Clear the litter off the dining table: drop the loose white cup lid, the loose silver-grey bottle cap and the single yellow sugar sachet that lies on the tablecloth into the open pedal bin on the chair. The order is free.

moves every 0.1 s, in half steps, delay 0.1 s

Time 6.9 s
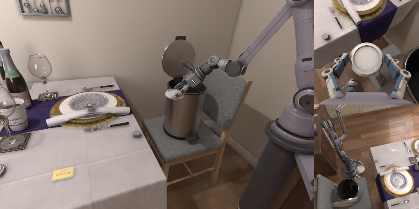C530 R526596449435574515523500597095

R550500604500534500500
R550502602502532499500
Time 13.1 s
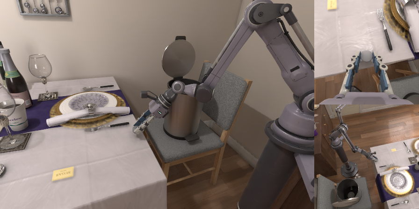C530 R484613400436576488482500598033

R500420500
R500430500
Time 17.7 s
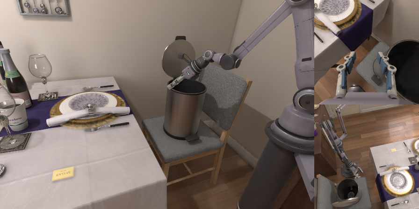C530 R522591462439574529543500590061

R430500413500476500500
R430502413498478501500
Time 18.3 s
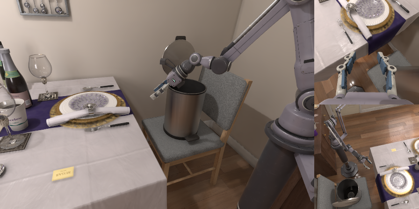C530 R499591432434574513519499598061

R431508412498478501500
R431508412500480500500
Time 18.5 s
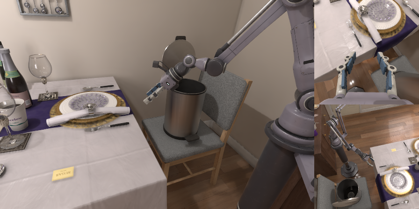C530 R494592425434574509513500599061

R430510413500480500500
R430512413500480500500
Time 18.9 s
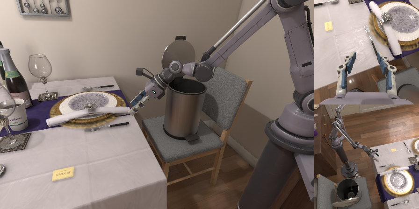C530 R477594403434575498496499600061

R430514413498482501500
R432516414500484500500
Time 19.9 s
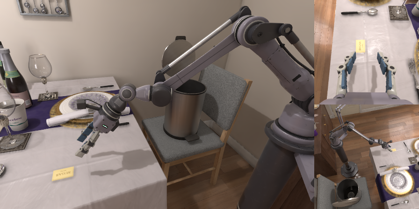C530 R439606357437575480469500595061

R462524457498494501500
R479514479
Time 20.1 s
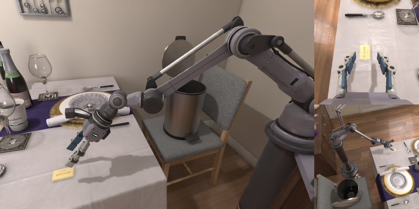C530 R435608352438575478467500594061

R494504494
hold
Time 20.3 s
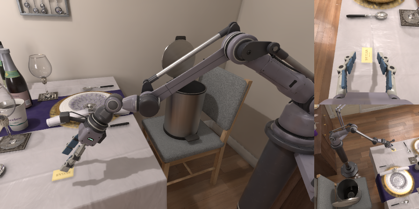C530 R432610349438575477466500594061

hold
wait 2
R491526498
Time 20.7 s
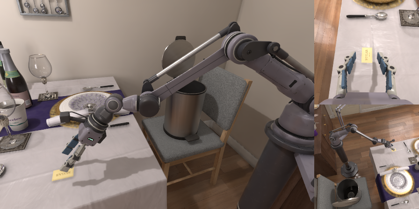C530 R432610349438575477466500594061

R484552496
R484554496
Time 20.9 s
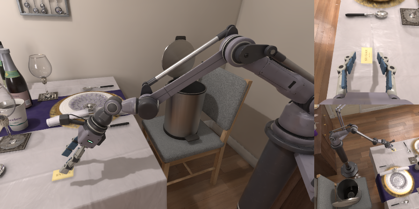C530 R431614349438575477466500594061

R489544497
R493528498
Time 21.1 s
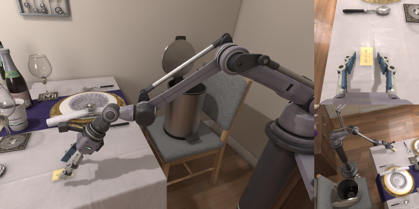C530 R430619349438575477466500594061

R498514499502500499460
R498504499502500499460
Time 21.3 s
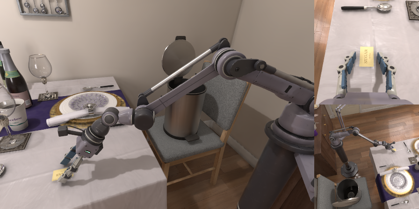C530 R429622348438575477466500594061

R498500499500500500460
R496502501500500500460
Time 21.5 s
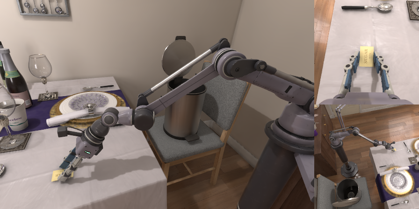C530 R429622348438575477466500594027

hold
hold
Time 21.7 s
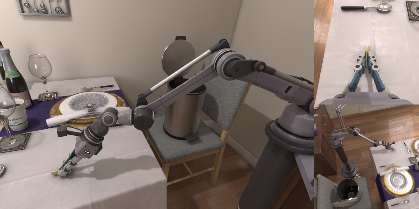C530 R428622348438575477466500594002

hold
R501468504
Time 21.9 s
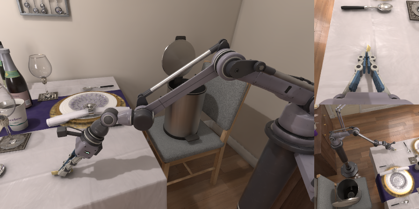C530 R428622348438575477466500594002

R504434507500498500500
R511416515
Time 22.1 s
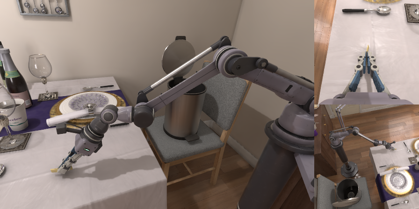C530 R429617349438575477465500594002

R518412524
R524420532
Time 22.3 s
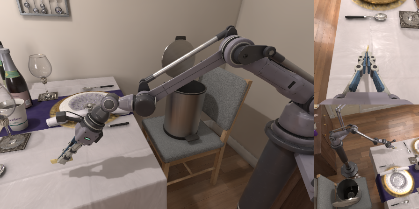C530 R430608350438575477465500594002

R527434534500502500500
R517462522
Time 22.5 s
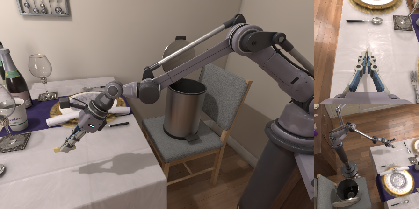C530 R433600354438575477465500594002

hold
R500498500
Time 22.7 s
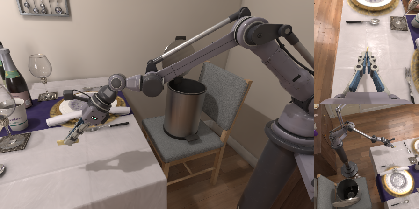C530 R435596356438575477465500594002

hold
hold
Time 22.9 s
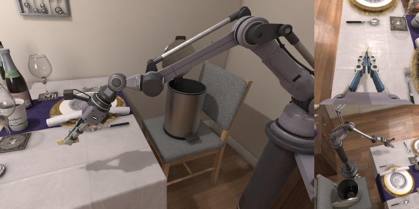C530 R435596356438575477466500594002

R521500527500504500500
R544498556501508502500
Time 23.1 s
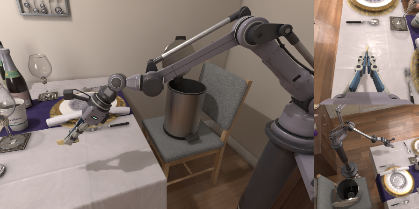C530 R435596357438575477466500594002

R558498574501510502500
R564498579500512500500
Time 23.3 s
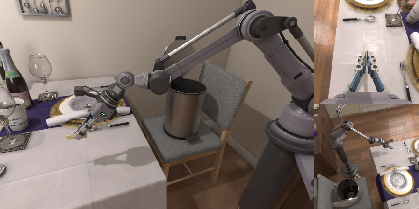C530 R441596364436574480469500595002

R567496582499514498500
R569496583499514498500
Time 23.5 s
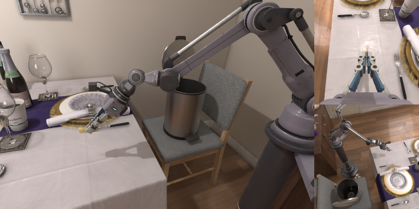C530 R446596371436574482472500596002

R569498583500514500500
R567498582500516500500
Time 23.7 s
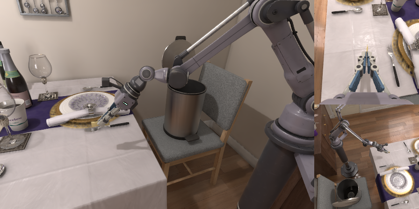C530 R456595382435575486479500598002

R567498582500516500500
R567498582502516499500
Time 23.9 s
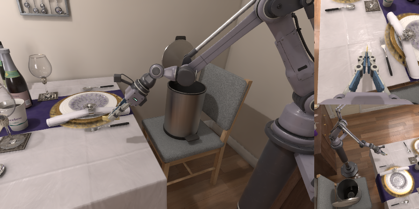C530 R463595391434574489485501599002

R567498584502518499500
R567498584500518500500
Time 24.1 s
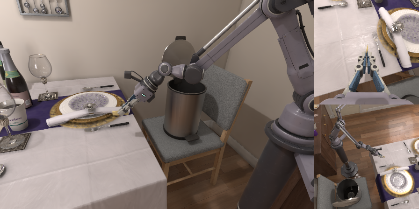C530 R469595398433574492489500599002

R567498584500518500500
R569498582500518500500
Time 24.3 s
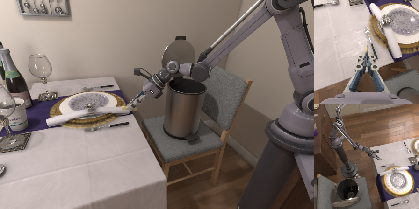C530 R478595410433574498497500600002

R569498582499520498500
R567498584501520498500
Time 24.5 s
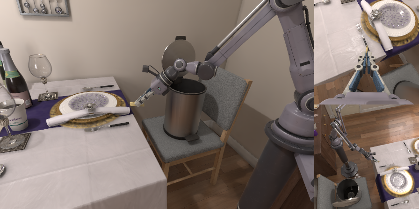C530 R485594419433574502504501600002

R567500584502520499500
R569500583500522500500
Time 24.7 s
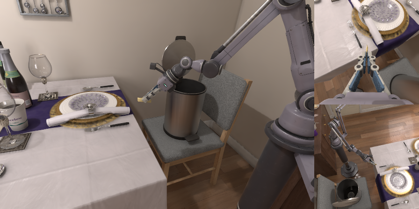C530 R493594428433574508511500599002

R569498583500522500500
R569500582502522499500
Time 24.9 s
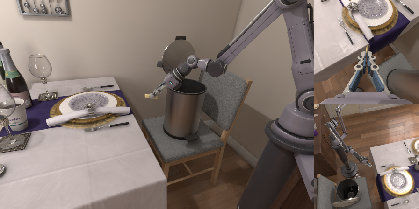C530 R500594437434574513520501598002

R569502583502522499500
R567502584500522500500
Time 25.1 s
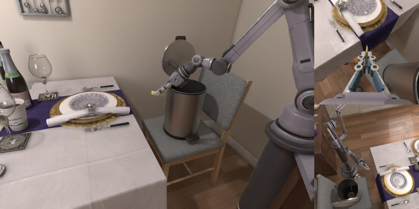C530 R508594446435574518527500596002

R569502583500522500500
R569502582500522500500
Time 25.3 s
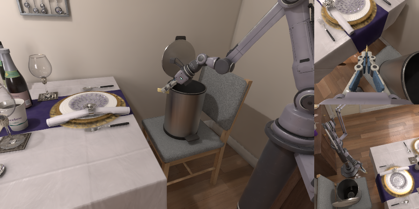C530 R513594453436574522533500594002

R569502583502522499500
R569504583502522499500
